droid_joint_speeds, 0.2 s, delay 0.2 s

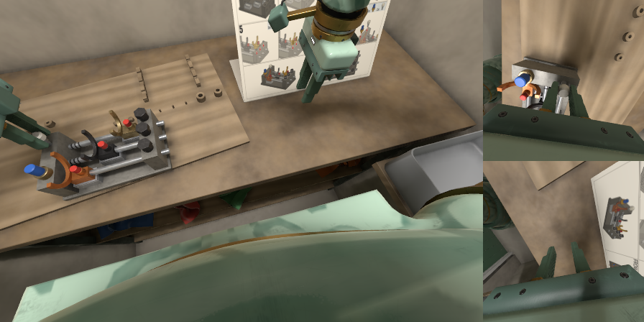R joints 119 56 -99 126 135 -107 20, 414 -224 967, 0 1 -100, 99 -11 0, 30. L joints 126 68 -112 116 130 -105 -7, 450 334 947, 0 1 -100, 100 7 1, 21. Torso joints 243. Base. Camera 163 -16 1253, 39 -10 -91, -25 -97 0

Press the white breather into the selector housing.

[0.00, -0.02, 0.00, -0.01, 0.00, 0.00, 0.00, 0.72, -0.04, 0.01, 0.00, 0.00, -0.04, 0.03, -0.03, 1.00, 0.001, 0.000, 0.000, 0.00]
